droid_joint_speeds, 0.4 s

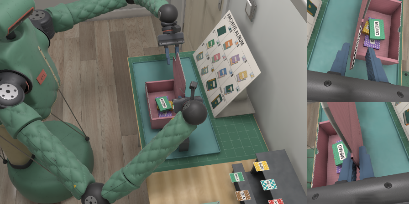R joints 63 37 -33 93 -66 96 -47, 795 -172 147, -19 80 -57, 97 23 0, 7. L joints 87 43 -67 110 -79 66 -10, 750 25 167, 17 -69 -71, -97 -23 -1, 30. Torso joints 445. Base. Camera 742 -1093 1217, -5 64 -77, 100 7 0

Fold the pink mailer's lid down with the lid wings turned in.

[0.00, 0.00, 0.00, 0.00, 0.00, 0.00, 0.00, 0.96, -0.01, 0.09, 0.02, 0.21, -0.03, -0.02, 0.14, 0.73, 0.000, 0.000, 0.000, -0.002]
